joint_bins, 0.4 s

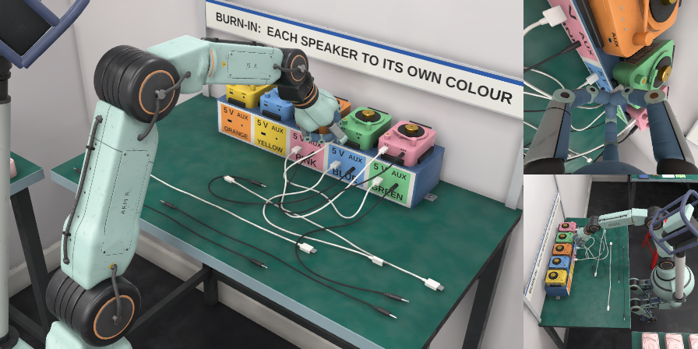R joints 6 2 93 -11 36 55, 606 -90 122, 56 -19 -81, 45 -75 49, 0, tips 0 -9 133, 5 3 132, -8 5 134. Torso joints 11. Base. Camera -481 -704 828, 67 50 -54, 60 -80 1

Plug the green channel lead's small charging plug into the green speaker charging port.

128 130 125 128 128 128 5 128 134 123 121 124 120 135 124 119 128 128 128 128
